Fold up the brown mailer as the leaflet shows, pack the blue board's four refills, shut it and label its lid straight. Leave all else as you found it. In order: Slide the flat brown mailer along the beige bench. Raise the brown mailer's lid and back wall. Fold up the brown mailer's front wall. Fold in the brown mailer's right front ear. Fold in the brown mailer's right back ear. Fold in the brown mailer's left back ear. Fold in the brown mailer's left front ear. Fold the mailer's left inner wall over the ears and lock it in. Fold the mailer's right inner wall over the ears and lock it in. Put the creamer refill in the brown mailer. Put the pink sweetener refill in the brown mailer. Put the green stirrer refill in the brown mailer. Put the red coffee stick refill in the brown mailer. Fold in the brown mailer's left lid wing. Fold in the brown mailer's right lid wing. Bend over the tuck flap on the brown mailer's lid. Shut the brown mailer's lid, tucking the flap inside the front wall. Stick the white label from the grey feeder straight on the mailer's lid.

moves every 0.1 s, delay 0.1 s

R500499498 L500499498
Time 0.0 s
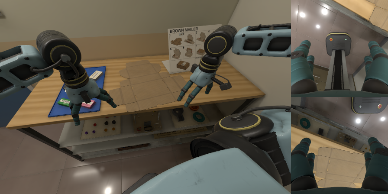C549 R553588326500600500416500445112t519434631i519566631m481566631r481434631e605516273 L455585304500600500584500555112t519566631i519434631m481434631r481566631e404540248 E467549

R499499499
R498500501500501502500e503505504
R495501506500503505500e507513508 L499500499
R492502511499505509500e510523513
R487503516498506512500e512533520 L500500499
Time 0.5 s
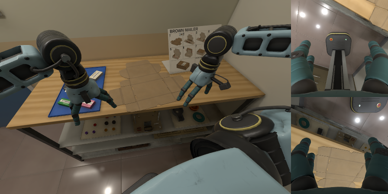C549 R552589327497600500416498447112t519434631i519566631m481566631r481434631e606518274 L455585304500600500584500555112t519566631i519434631m481434631r481566631e404540248 E467549

R481505520496507514500e513542527
R474507523494506516500e509549535
R466509525493506516500e502553543
R457510526492504514500e492555551
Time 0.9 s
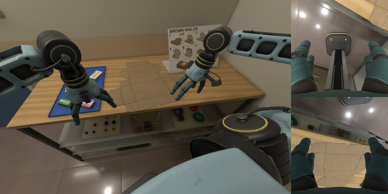C549 R546590334481598496413481454112t519434631i519566631m481566631r481434631e610532283 L455585304500600500584500555112t519566631i519434631m481434631r481566631e404540248 E467549

R447510525491502512500e480550558
R438509523491499508500
R431505520492497504500e454533562 Le501500500
R426500515494495499500e444521561
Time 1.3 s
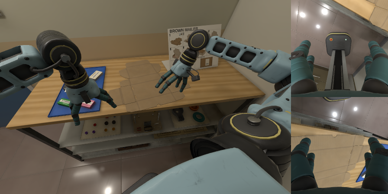C549 R528594344466593485416462460112t519434631i519566631m481566631r481434631e604550302 L455585304500600500584500555112t519566631i519434631m481434631r481566631e404540248 E467549

R425494511497494494500e435506556
R427490506501494490500e431493548
R432486503505495488500e429481537 Le501500501
R440482502509496486500e431472527
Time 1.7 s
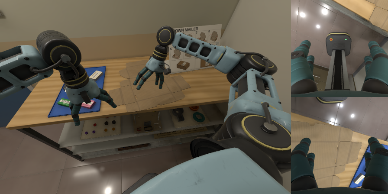C549 R502594348472593476417464457112t519434631i519566631m481566631r481434631e582555323 L455585304500600500584500555112t519566631i519434631m481434631r481566631e404540248 E467549

R449479501512498486500e438470517
R458478501513499487500e444469509
R466479500513500488500e452471503
R475481500512501490500e462475499
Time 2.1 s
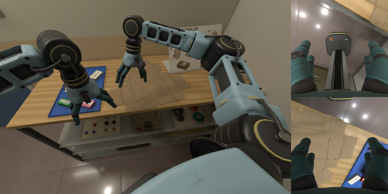C549 R483587349490599487415484450112t519434631i519566631m481566631r481434631e560544330 L456585304500600500584500555112t519566631i519434631m481434631r481566631e405540248 E467549

R483485500510501493500e472482498
R490491499e484489498
R496495499503500499500
R499498499
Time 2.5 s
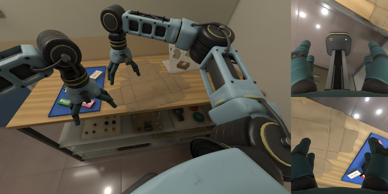C549 R476582350500600499413499450112t519434631i519566631m481566631r481434631e549537330 L456584304500600500584500555112t519566631i519434631m481434631r481566631e405540248 E467549

hold
hold
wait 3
R500499497
hold
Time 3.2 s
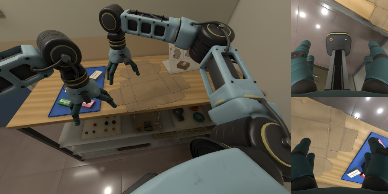C549 R475581350500600500413500450112t519434631i519566631m481566631r481434631e549537330 L456585304500600500584500555112t519566631i519434631m481434631r481566631e405540248 E467549

hold
hold
hold
B502497495
B505489483
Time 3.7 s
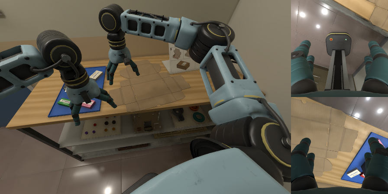C549 R475581350500600500413500450112t519434631i519566631m481566631r481434631e549537330 L456585304500600500584500555112t519566631i519434631m481434631r481566631e405540248 E467549

B510477468
B514467453
B518459441
B520453433
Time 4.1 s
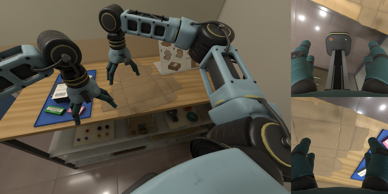C549 R476581351500600500413500450112t519434631i519566631m481566631r481434631e550537331 L456585305501600500584499555112t519566631i519434631m481434631r481566631e406540250 E467549

B520451430
B519452431
B518456437
B516462446
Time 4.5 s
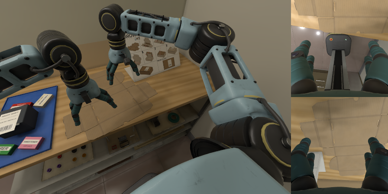C549 R476581350500600499413500450112t519434631i519566631m481566631r481434631e549536329 L456585303500600499584500555112t519566631i519434631m481434631r481566631e405540247 E467549

B512472459
B508483474
R497498495 B503493490
hold
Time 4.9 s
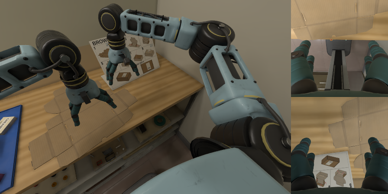C550 R475581349499600499413499450112t519434631i519566631m481566631r481434631e547536328 L455585303499600499584501555112t519566631i519434631m481434631r481566631e403540246 E467549

hold
hold
hold
hold
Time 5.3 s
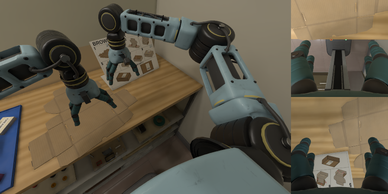C549 R476581350500600500413500450112t519434631i519566631m481566631r481434631e549537330 L456584304500600500584500555112t519566631i519434631m481434631r481566631e405540249 E467549

hold
hold
hold
E509502
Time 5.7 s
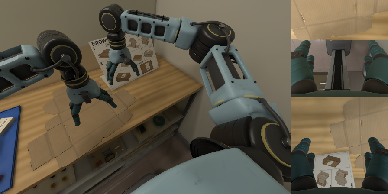C549 R475581350500600500413500450112t519434631i519566631m481566631r481434631e549537329 L456585304500600500584500555112t519566631i519434631m481434631r481566631e405540248 E467549

E533506
E566511
E599517
E622521
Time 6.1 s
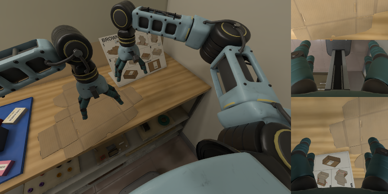C550 R490581352500600500408500460112t519434631i519566631m481566631r481434631e560536324 L465584309500600500589500545112t519566631i519434631m481434631r481566631e407539259 E474550

E630523
E622521
E598517
E564511
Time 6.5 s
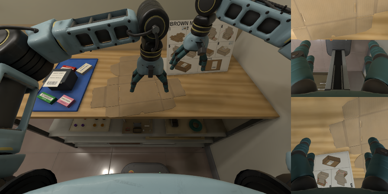C556 R554579343500600500401500512112t519434631i519566631m481566631r481434631e601534282 L511582318500600500600500494112t519566631i519434631m481434631r481566631e436537304 E504555

hold
hold
hold
hold
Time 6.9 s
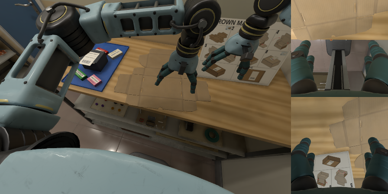C558 R578578329500600500406500533112t519434631i519566631m481566631r481434631e610533260 L530581314500600500596500472112t519566631i519434631m481434631r481566631e454537317 E516557

hold
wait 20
R499496499e499497502 L499496499e501497500
R499488499e499489502 L499488499e501489500
R499479499e499480502 L499479499e501480500
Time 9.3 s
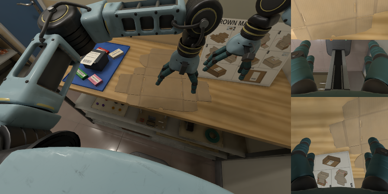C558 R578578329500600500406500534112t519434631i519566631m481566631r481434631e610534260 L530581314500600500596500472112t519566631i519434631m481434631r481566631e454537317 E517557

R499472499e499474501 L499473499e501474500
R499470499e499473502 L499471499e501473500
R499473499e499473501 L499474499e501474500
R499481499e499480501 L499481499e500481500
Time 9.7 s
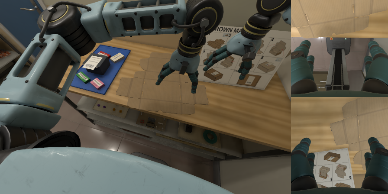C558 R578577329500600500406500534112t519434631i519566631m481566631r481434631e610535260 L530581314500600500596500472112t519566631i519434631m481434631r481566631e454538317 E517557

L499490499
hold
hold
L497500502500496499500t500498500i500502500m500502500r500497500
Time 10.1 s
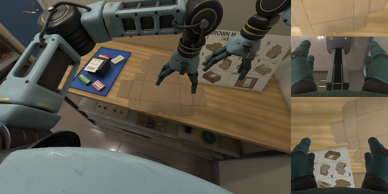C558 R578578329500600500406500534112t519434631i519566631m481566631r481434631e610533260 L530581314500600500596500472112t519566631i519434631m481434631r481566631e454536317 E517557

L495502505500490499500t500496501i500506502m500506502r500494502
L491505510500482498500t500486504i500521505m500521505r500479505
L488507515499474497500t500496500i500504500m500504500r500496500
L486509519499466495500
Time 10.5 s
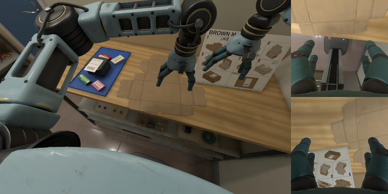C558 R578578329500600500406500534112t519434631i519566631m481566631r481434631e610533260 L528582317501600500599499486096t519557633i519445634m481445634r481555634e452537317 E517557

L483511523499460495500t500502498i500496497m500496497r500504497
L482512525498457494500t500498499i500500498m500500498r500500498
L482512525498457494500t500497499i500502499m500502499r500498499
L482512525497457494500t500496499i500504499m500504499r500496499
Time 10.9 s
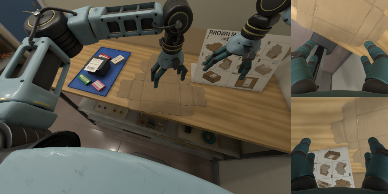C558 R578578329500600500406500534112t519434631i519566631m481566631r481434631e610533260 L523587325508600500593492535098t519557631i519443631m481443631r481557631e444539318 E517557

R498500499 L482512525496457495500t500495501i500509501m500509501r500491501
R494503500 L482512525495456494500t500485501i500524501m500524501r500476501
R488508502500499500500 L483512525495456494500t500495500i500505500m500505500r500496500
R479516505500497500500 L482512525494457494500t500494500i500507500m500507500r500492500
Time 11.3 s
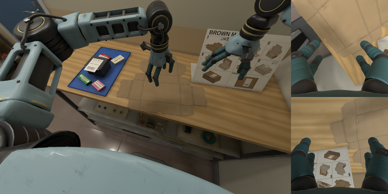C558 R577579329500600500406500534112t519434631i519566631m481566631r481434631e610533260 L517591334515599501561490579073t519547632i519457632m481457632r481543632e435543317 E517557

R471524508500496500500 L482512525493457494500t500501499i500495499m500495499r500505499
R462532511500495500500 L482512525492457494500e482507496
R456538512500495500500 L482512525492457494500i500498499m500498499r500502499e484506496
R453541513501495500500 L483512525491458494500t500496500i500506500m500506500r500494500e486505496
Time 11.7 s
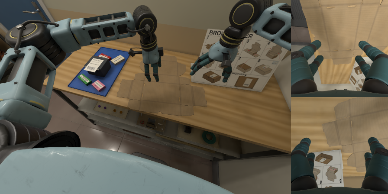C558 R566588332500600499404500529112t519434631i519566631m481566631r481434631e606536265 L511596344522598502511495599076t519546631i519455632m481455632r481545632e428546316 E517557

R451541513501494500500 L483512525490458493500t500496498i500503497m500503497r500497497
R451541514501494500500 L483512525489458493500t500495500i500506500m500506500r500494500
R451541514501494500500e462520525 L482512525489458493500t500489500i500516499m500516499r500484498
R452542514501494501500e459518523 L483512525488458493500t500497492i500502492m500502492r500498492
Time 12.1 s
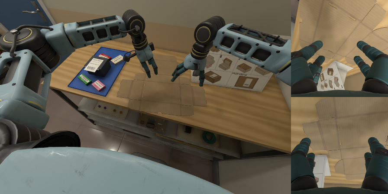C558 R549603338501600499402501522112t519434631i519566631m481566631r481434631e595542274 L505600353529596503459510591065t519541630i519460630m481460630r481540630e423548314 E517557

R452540513501494501500e456520521 L483512525488458493500t500497499i500505499m500505499r500495499
R457537512501495500500 L483512525487459493500t500505497i500493495m500493495r500507495
R462532510501496500500 L483512524486459493500t500498492i500499492m500499492r500501492
R472524507501497500500 L484512524485460493500t500498491
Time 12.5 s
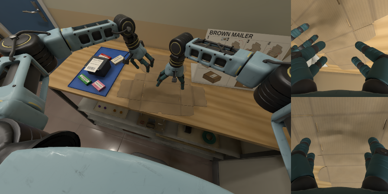C558 R533617342501600499401501515112t519434631i519566631m481566631r481434631e580549282 L499605363535593504422527556059t519539627i519464626m481464626r481536626e420551313 E517557

R481516504501498501500 L484512524485460493500t500496493i500503493m500503493r500497493
R491508502 L486511522486464493500t500498498i500501499m500501499r500499499
L488509518488468494500t500494498i500509497m500509497r500491497
L491506514491476495500t500498497i500502497m500502497r500498497
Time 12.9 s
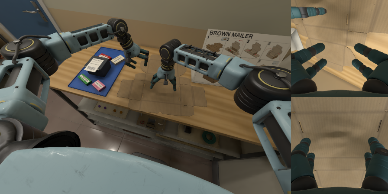C558 R526623344500600499401500513112t519434631i519566631m481566631r481434631e572554284 L494610372541591505409541508052t519534618i519466619m481466619r481534619e419554312 E517557

L494504509494484497500t500498499i500504498m500504498r500496498
L497502504497491498500t500502500i500497500m500497500r500503500
Lt500501499i500499499m500498499r500502499
L500499499t500500499
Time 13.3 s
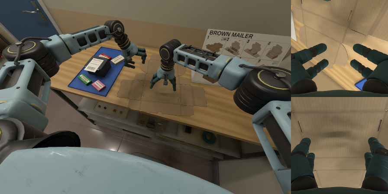C558 R526623344500600500401500513112t519434631i519566631m481566631r481434631e572554284 L491611375544590506411544486047t519532617i519469617m481469617r481531617e419555312 E517557

Lm500500499
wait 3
R501500498 L501498498
R502500498 L501498497
hold
R502499498
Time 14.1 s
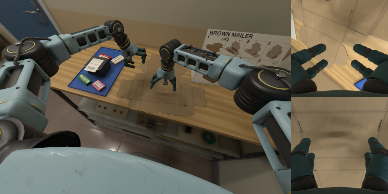C558 R526623344500600500401500513112t519434631i519566631m481566631r481434631e572554284 L491611375544590507412545486048t519532616i519468616m481468616r481532616e418555312 E517557

L501499498
hold
hold
R501510501500498500500
R502520503500496500500
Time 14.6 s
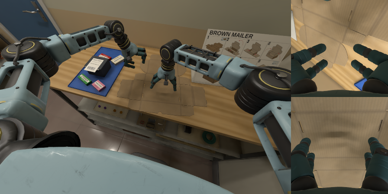C558 R526623344500600500401500513112t519434631i519566631m481566631r481434631e572554284 L491611375544590507412544486048t519532616i519468616m481468616r481532616e418555312 E517557

R502530505500495500500
R502533506500495500500
R502529504
R501521501
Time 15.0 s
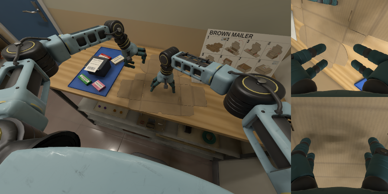C558 R527634347500600499400500507112t519434631i519566631m481566631r481434631e568560284 L491611375544590507411544486048t519532616i519468616m481468616r481532616e418555312 E517557

R501515499
R500511498501500500500
R499508493501501500500
R496508486500503500500e508499499
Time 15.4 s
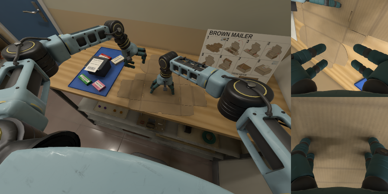C558 R527638348500600500400500506112t519433631i519566631m481566631r481433631e565563284 L492611375544590507412545486048t519532616i519468616m481468616r481532616e418555313 E517557

R492507476499505500500
R488507468499506500500r500502501
R486507462499507500500t501503501
R486507461499507500500r500504502
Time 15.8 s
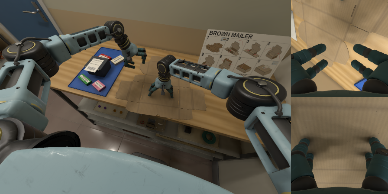C558 R524639340500600501401500512112t518432630i519568630m481567630r481432630e570562284 L491611375544590507411544486048t519532616i519468616m481468616r481532616e418556312 E517557

R486507461499507500500t501504502i500498501m500498501
R486507462499507500500i500497501m500497501r500505502e508498499
R485507461499507500500t501505502
R486507462499507500500i500496502m500496502r500506502
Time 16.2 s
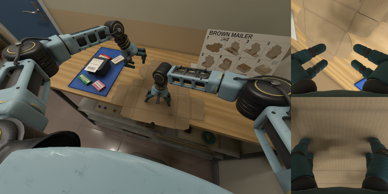C558 R519639328500600501402500521112t518432630i519568630m481568630r481432630e576560283 L491611375544590507412545486048t519532616i519468616m481468616r481532616e418556313 E517557

R488507467499506500500
R491507474498505500500t501505502i500495502m500495502
R495507483t501505502i500494502r500505502
Rt501506502i500493503m500494502r500505502
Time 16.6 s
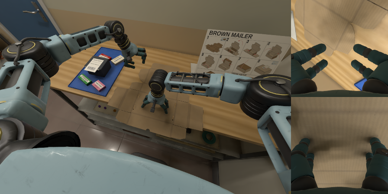C558 R515639319501600501404500528112t518433631i519569630m481568630r481433631e577559283 L491611375544590507411544486048t519532616i519468616m481468616r481532616e418556313 E517557

Rr500506502
Ri500493503m500493503
Ri500492503
Rt502506502m500492503 L501500500
R500508495i500491503 L502507506
R500509495i500491504r500506503 L504517515
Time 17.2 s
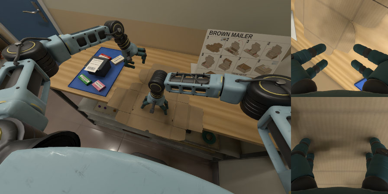C558 R514639318500600500404500528112t519434631i519568630m481568630r481433631e577559282 L491611375544590507411544486048t519532616i519468616m481468616r481532616e418556312 E517557

Rt501505503i500490504m500491504 L507530527500501501500
Rr500507503 L509538534
R501509495499500500500 L508537533
Rt500506502i500490503m500491503 L506530526501500500500
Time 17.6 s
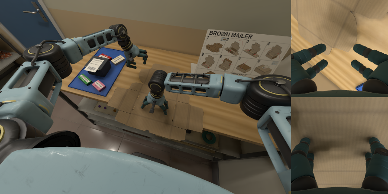C558 R514639318500600501404500528112t519433631i519567631m481567631r481433631e578559283 L493620384544590505411544487048t519532616i519468616m481468616r481532616e430560316 E517557

Rr500508503 L504517514
Ri500490503 L502507505
Rt500507502m500490503
L500500499
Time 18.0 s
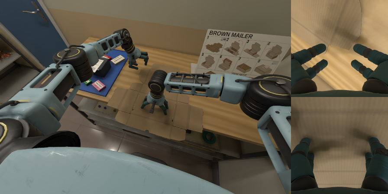C558 R514638318500600500404500528112t519433631i519567631m481567631r481433631e577559282 L495628391544590505411544487048t519532616i519468616m481468616r481532616e443564317 E517557

Ri500490504r500509503
Ri500489504m500490503 L501501499
L500508499
L500517498
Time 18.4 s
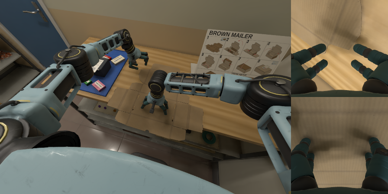C558 R514639318500600500404500528112t519434631i519567631m481567631r481433631e578559283 L495629391544590506411544487048t519532616i519468616m481468616r481532616e443564317 E517557

Rm500490503 L500523498
L500524498
Rr500509502 L500519499
Ri500488504m500490504 L501511498
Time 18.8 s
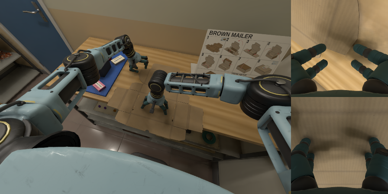C558 R514639318500600500404500528112t519434631i519567631m481566631r481433631e578559282 L495637391544590506411544487048t519532616i519468616m481468616r481532616e448568317 E517557

L504505497
Ri500487504r500509503 L506501496
L507500496
Rr500508503 L507499496
